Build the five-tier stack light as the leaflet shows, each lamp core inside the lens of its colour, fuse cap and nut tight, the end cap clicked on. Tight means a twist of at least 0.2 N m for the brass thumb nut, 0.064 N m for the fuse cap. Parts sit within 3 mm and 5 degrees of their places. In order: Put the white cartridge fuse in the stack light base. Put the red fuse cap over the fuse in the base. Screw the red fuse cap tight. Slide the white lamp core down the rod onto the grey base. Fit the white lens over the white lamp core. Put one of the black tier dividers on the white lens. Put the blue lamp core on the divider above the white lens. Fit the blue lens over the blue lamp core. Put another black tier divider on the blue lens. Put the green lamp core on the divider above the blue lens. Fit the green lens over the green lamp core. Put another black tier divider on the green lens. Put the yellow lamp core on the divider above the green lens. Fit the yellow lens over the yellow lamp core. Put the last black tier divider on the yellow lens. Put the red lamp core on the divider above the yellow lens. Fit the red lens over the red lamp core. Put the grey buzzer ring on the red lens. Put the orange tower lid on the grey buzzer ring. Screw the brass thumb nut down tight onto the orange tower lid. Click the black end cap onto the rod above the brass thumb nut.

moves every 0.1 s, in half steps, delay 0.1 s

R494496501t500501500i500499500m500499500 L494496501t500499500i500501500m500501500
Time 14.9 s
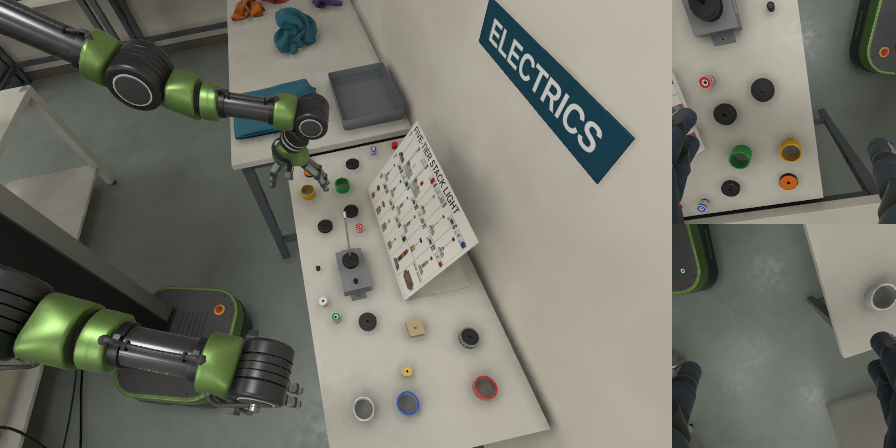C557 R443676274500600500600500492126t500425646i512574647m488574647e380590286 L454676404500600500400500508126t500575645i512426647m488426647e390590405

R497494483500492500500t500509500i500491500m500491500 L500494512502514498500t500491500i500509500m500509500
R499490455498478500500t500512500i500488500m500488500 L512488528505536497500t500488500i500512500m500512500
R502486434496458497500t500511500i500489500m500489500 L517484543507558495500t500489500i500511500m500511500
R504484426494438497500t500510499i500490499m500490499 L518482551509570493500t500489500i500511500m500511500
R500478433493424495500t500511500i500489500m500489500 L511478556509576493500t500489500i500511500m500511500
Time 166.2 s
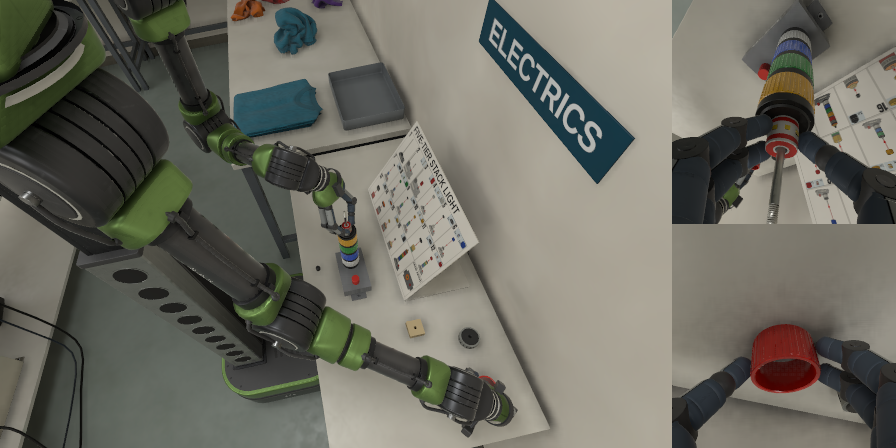C557 R563730283524590535422497562047t500468645i512532647m488531647e463639300 L486679370530591471559506581020t500519645i512482647m488483647e397646430

Ri500494500m500495500 L485474509t500508500i500492500m500490500
Rt500502499i500498499m500498499 L475470515t500515500i500485500m500483500
Rt500506499i500495499m500496499 L471466520t500514500i500486500m500484500
R494488504t500510498i500493498m500493498 L468470527
R490468508i500492498 L466480535500498500500
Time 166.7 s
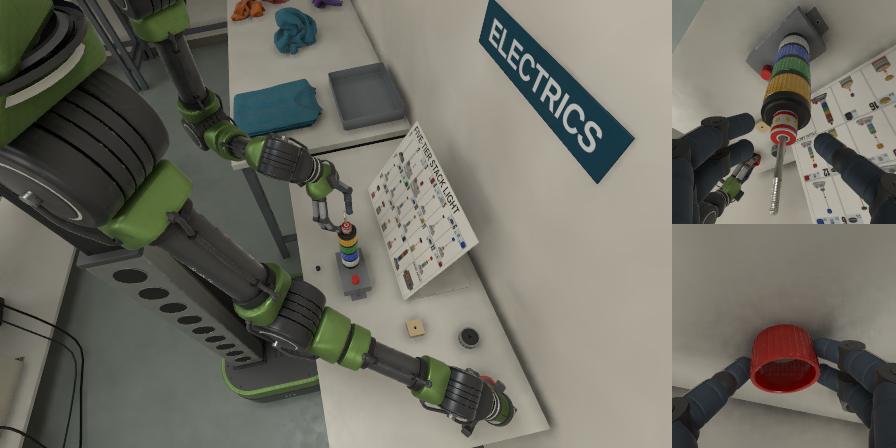C557 R563730283524590535422497562044t500469645i512530647m488530647e463639300 L482674373530591471558506581049t500534645i512468647m488467647e396646432

R472448522t500510497i500491498m500492498 L466498550502494501500
R446436546 L470516565503486503500t500501500
R425430567 L473532578504474506500
R414426582t500510498 L477542589507462510500
R413426585500502500500 L479548594508452510500
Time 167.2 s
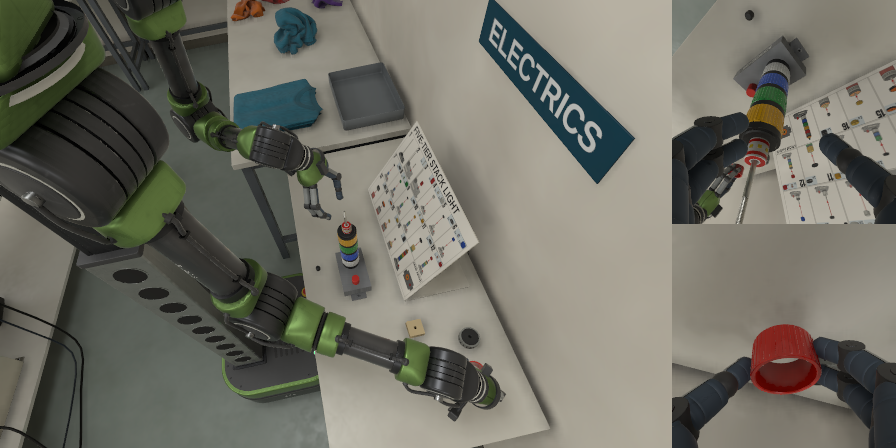C557 R552716293524591535422497562043t500470645i512530647m488529646e444646308 L475677387531592477547506588055t500537645i512465647m488464647e386643439

R414426588 L483550595508448512500
R417426590501502503500 L485550596507446514500
R421422591501502503500 L485550596506446516500
R423420592 L483548595506446516500
R425418591502502501500 L483548595504446515500
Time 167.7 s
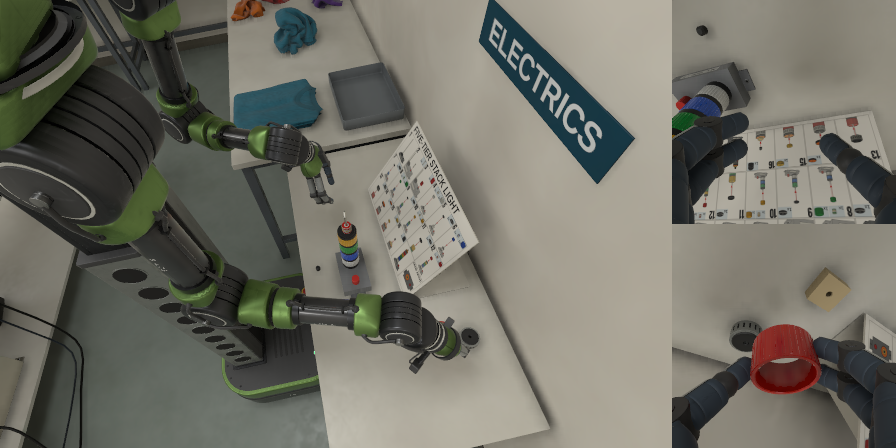C557 R535700312524591534423497564043t500470645i512530647m488529646e422647313 L472688409526596493508505600055t500537645i512465647m488464647e380642435

R427418592502502501500 L480546596504446515500
R430416591502502501500 L480546596502448514500
R432414592501502503500 L476546597501448516500
R434412591499502502500 L474546596500448515500
R434410591501502503500 L472546595500448515500
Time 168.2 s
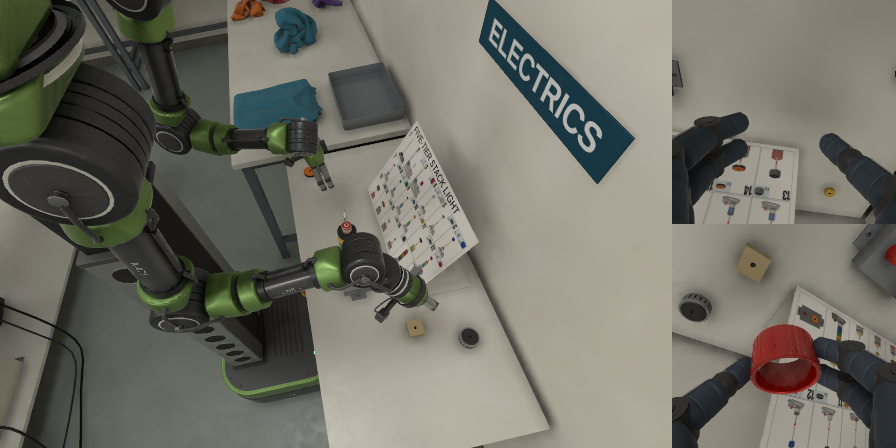C557 R520682332525591533425497566043t500470645i512530647m488529646e409645308 L467698430516599502469503595055t500537645i512465647m488464647e379642425

R436410592502502501500 L470546594498450514500
R436410592501502503500 L466546594496450514500
R438410593501502503500 L464546593496450514500
R435412594501502503500 L460548592497452512500
R431416594501502503500 L457550588495458511500
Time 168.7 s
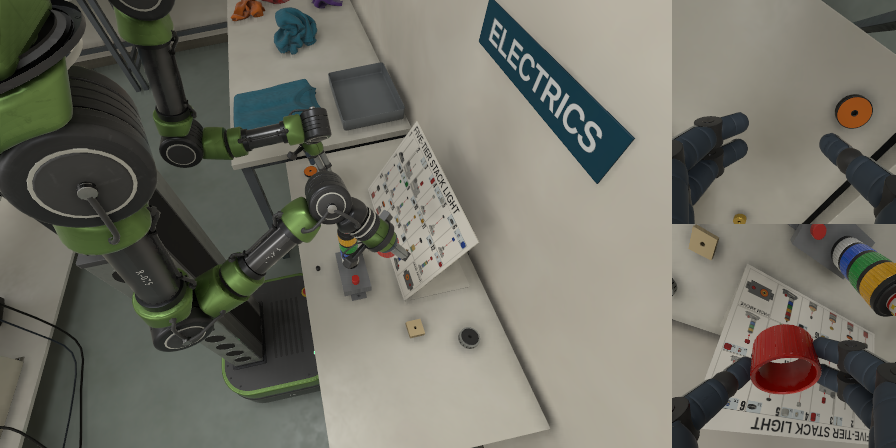C557 R508664349525591532426497567043t500470645i512530647m488529646e411645303 L461708449506600502438502579055t500537645i512465647m488464647e384644416

R422430590 L456550583497466507500
R412452583 L456550577498476505500
R410480567 L461546566500484504500
R423506548 L470542550
R445516530 L481530533502496501500
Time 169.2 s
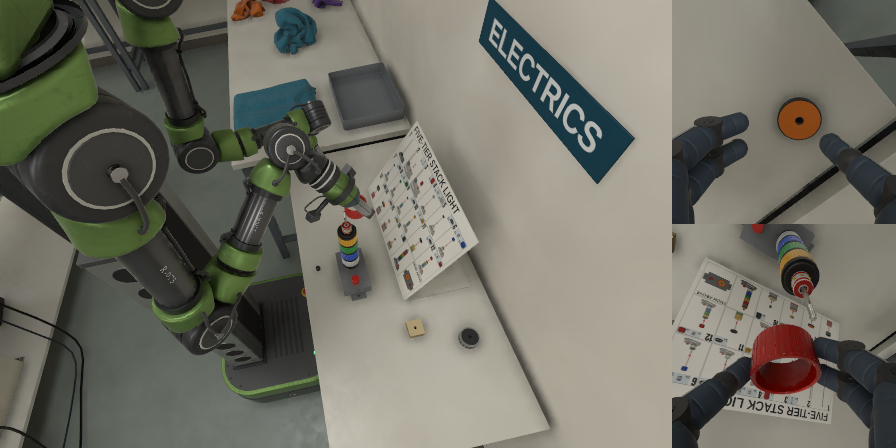C557 R489653367525591532427497568043t500470645i512530647m488529646e420646300 L451720466500600500422500563055t500537645i512465647m488464647e393645412

R469514515
hold
hold
hold
hold
hold
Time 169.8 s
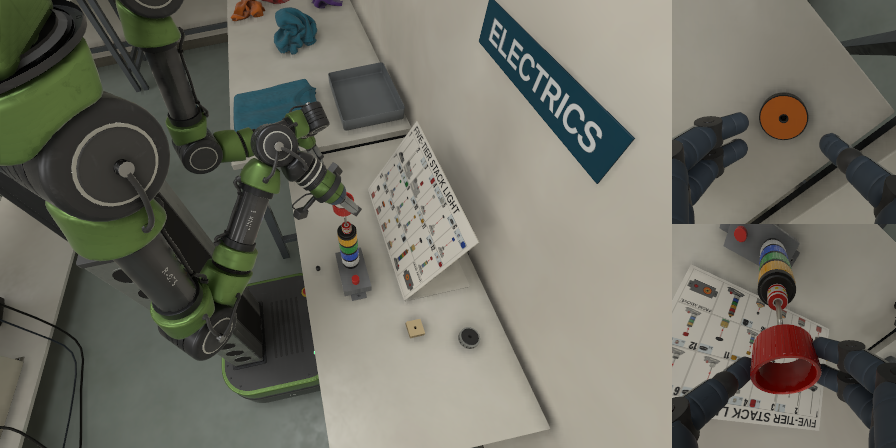C557 R485655369524592532427496568043t500470645i512530647m488529646e420646299 L450722468500600500422500563055t500537645i512465647m488464647e394645412

hold
R498500499
L499500497
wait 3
R499520497501500498500
R499542497
R499572497
